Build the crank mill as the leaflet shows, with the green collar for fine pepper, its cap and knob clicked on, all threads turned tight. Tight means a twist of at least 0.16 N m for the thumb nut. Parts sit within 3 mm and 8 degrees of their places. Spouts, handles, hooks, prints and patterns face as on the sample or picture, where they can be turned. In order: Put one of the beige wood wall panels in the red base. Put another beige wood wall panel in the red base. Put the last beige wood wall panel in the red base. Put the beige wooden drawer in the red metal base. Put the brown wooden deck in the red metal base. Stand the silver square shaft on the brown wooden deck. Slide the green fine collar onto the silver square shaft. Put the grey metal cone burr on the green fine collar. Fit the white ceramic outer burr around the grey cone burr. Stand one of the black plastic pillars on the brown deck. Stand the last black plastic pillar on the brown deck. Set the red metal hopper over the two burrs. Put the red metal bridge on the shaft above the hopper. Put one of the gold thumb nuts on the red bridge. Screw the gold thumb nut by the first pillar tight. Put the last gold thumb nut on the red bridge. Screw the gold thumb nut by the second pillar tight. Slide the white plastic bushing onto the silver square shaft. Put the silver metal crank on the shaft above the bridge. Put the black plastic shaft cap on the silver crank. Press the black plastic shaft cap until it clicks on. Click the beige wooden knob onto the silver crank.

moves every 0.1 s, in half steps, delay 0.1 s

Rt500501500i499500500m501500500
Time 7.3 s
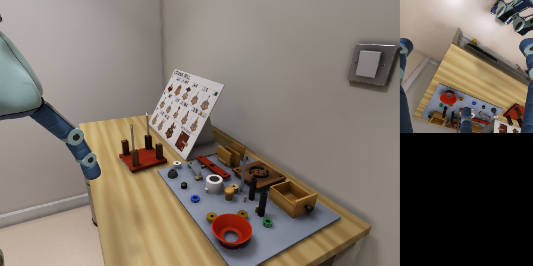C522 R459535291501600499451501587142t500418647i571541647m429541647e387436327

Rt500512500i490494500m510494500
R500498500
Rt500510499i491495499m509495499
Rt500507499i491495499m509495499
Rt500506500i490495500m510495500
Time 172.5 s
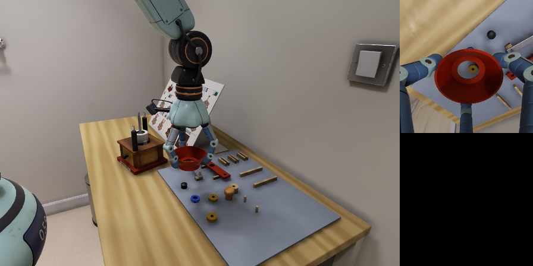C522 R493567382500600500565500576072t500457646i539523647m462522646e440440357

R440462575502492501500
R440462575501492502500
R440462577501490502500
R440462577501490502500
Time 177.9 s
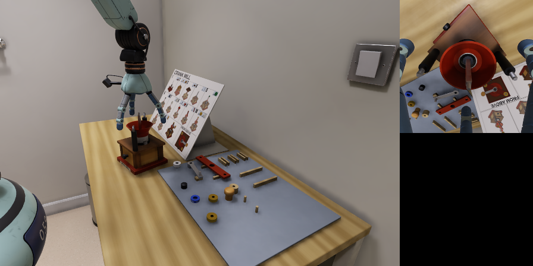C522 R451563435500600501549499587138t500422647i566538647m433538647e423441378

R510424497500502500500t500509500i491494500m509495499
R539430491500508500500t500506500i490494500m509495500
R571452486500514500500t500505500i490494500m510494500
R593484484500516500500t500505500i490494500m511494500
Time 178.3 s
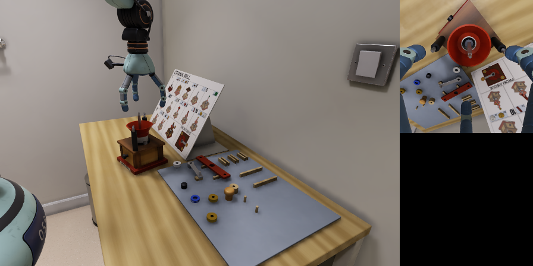C522 R457548434500600501552499585111t500435647i553531647m445532647e420436371

R601512482498518501500t500507500i490494500m510494500
R601530482498518501500t500508500i490494500m510494500
R597538483499518498500t500508500i490494497m511494498
R597544483499518498500t500508500i490494493m510494495
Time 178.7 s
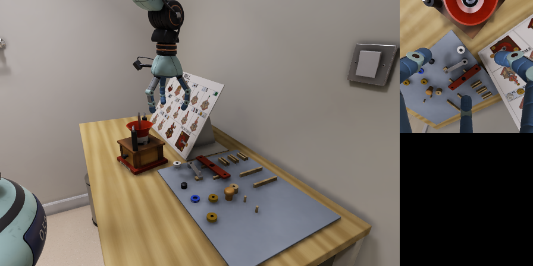C522 R478551430499600501563500577087t500443647i542524647m457525647e430441373

R597548483499518498500t500509500i490494489m510494490
R593552484499518498500t500509500i495498494m505497494
R589558484499518498500t500512494i496498494m504498494
R581566486499518498500t500512490m503499496
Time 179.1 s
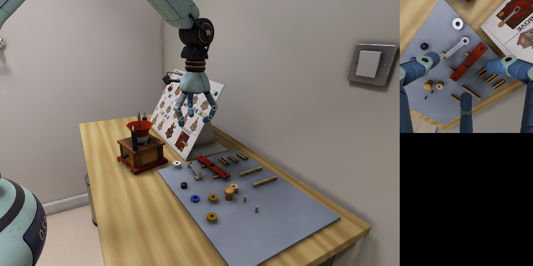C522 R499562426499600500573500568063t500454647i531518637m468518638e443450377

R573576488499518498500t500511489i500500499m502499498
R554586491501514498500t500505499i496498498m504498498
R532588495501510498500t500498503i500500499m501500499
R514580498t500500499m500500499
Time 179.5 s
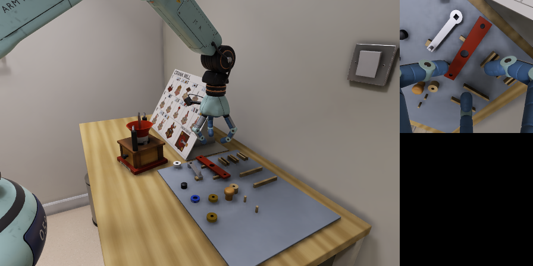C522 R513579423500600500581500559050t500466638i528516634m472516635e455464380

R504568499t500502497i499499499m501499499
R500546500t500502498i497498499m503498498
R498528501t500501497i501500500m499500500
R498512501t500500499
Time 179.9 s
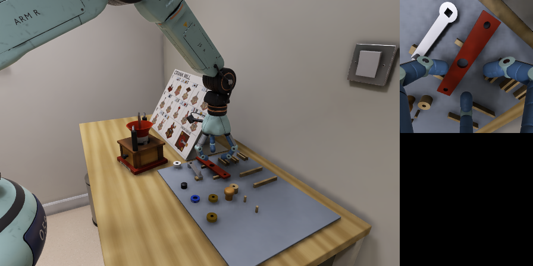C522 R514592423500600500582500558048t500466637i527515633m473515633e460473383

Rt500500498
hold
hold
R502510501
R502522501
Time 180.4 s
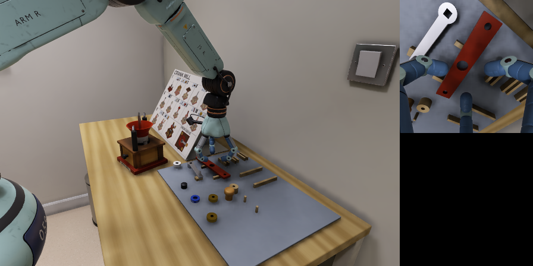C522 R514593423500600500582500558051t500467634i529516634m471516634e460473383

R502530501
R502530501500502500500
R500526500
R500518500
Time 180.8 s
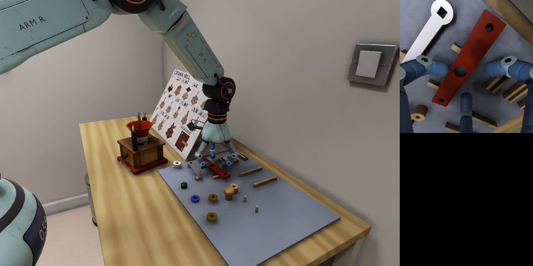C522 R514598423500600500582500557051t500467634i529516634m471516634e462478384

hold
hold
hold
Rt500505498i495498499m504498498
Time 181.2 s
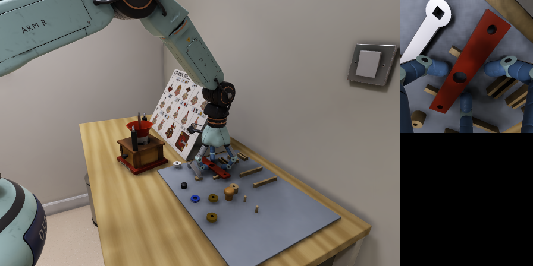C522 R514601423500600500582500557051t500467634i529516634m471516634e463479385

hold
Ri496498499m504498499
Ri495497500m505497500
hold
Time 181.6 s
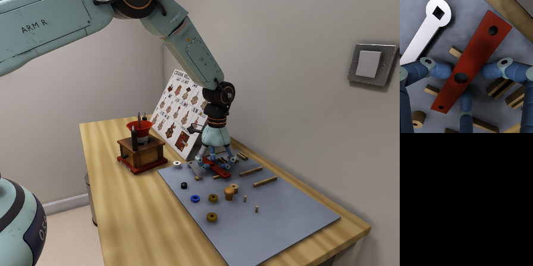C522 R514601423500600500582500557042t500471633i525515633m475514633e463479385

Rt500496501i496497500m505497500
Ri495497500m505497500
Ri495497500m505497500
Ri495497499m505497499
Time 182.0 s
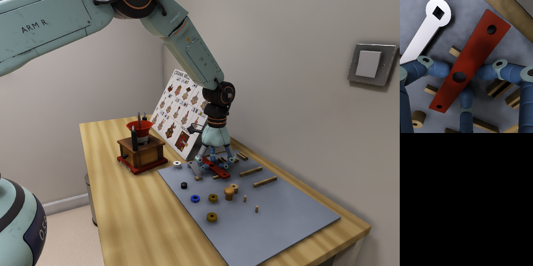C522 R514601423500600500582500557036t500468633i520511633m480511633e463479385

Ri495497499m505497499
Ri495497500m505497500
Ri496497500m504498500
Ri496497500m504498500
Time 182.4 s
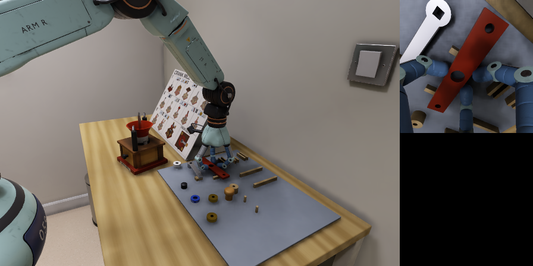C522 R514601423500600500582500557028t500467634i514508633m485508633e463479385

Ri495497500m505497500
hold
Ri495497499m505497499
Ri495496499m505497499
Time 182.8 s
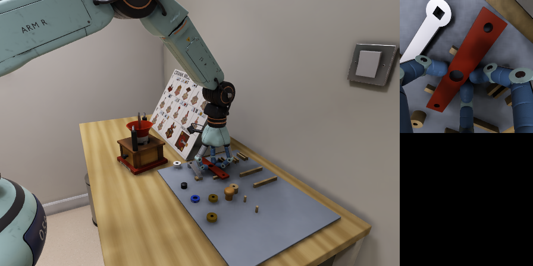C522 R514601423500600500582500557023t500466634i510507634m490507634e463479385

Ri495496499m501499499
Ri495496499
R500502500t500504499i498498497m502498498
Rt500506498i496496495m505496496
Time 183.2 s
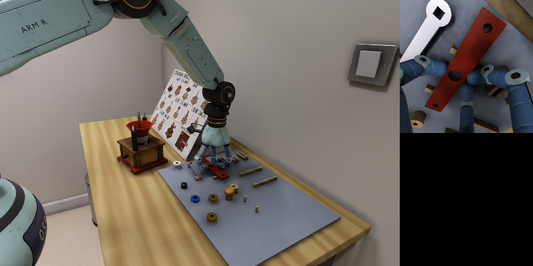C522 R514601423500600500582500557020t500465634i507505634m491506633e463479385

Rt500508498i494495494m507495495
hold
Ri495495495
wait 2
R500484500
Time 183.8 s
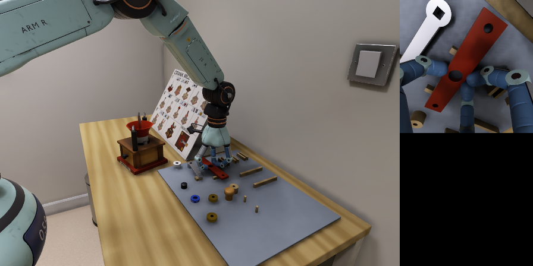C522 R514601423500600500582500557018t500466634i506506633m493506632e463479385

R500466500
R500440500
R496418501t500507497
R478408504500508500500
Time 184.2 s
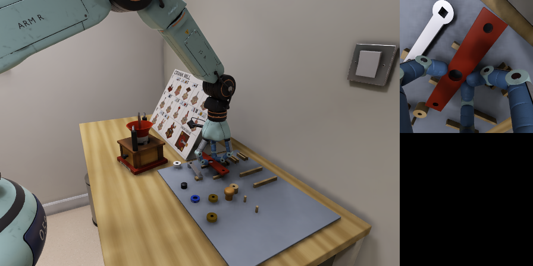C522 R514594423500600500582499557018t500466634i506506632m493506632e461474383

R457408508498516501500
R437418511499522502500
R425426515501526502500
R417434517500526500500
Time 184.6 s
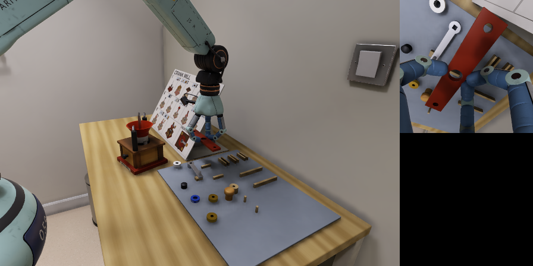C522 R506575425500600500587500549018t500466634i506506632m493506632e452460380

R411438516498526501500
R409442517499528502500
R407446518501528502500
R407450518501526502500
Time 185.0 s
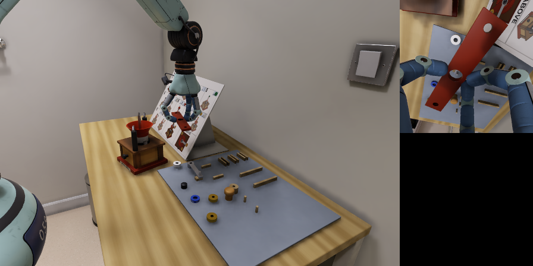C522 R487561429501600500595499530018t500466634i506506632m493506632e438447377

R407456518499526502500
R406466520499526502500
R408480520501524502500
R427506514501520502500
